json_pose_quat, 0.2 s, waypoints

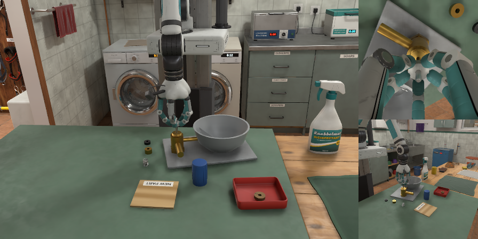R 519 96 127, 0 0 -100, -100 3 0, 25, tips 0 -20 146, 19 -7 146, 12 17 146, -12 16 146, -19 -6 146. Base. Camera 1451 334 568, -89 -21 -41, -22 98 -4
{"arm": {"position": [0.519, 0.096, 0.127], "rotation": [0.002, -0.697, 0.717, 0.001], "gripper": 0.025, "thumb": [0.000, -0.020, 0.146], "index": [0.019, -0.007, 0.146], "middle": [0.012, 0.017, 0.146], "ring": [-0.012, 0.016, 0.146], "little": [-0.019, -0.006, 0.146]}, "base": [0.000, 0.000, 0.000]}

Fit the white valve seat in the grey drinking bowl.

{"arm": {"position": [0.519, 0.096, 0.112], "rotation": [0.003, -0.697, 0.717, 0.000], "gripper": 0.010, "thumb": [0.000, -0.013, 0.143], "index": [0.009, -0.003, 0.141], "middle": [0.006, 0.008, 0.141], "ring": [-0.006, 0.008, 0.141], "little": [-0.009, -0.002, 0.141]}}
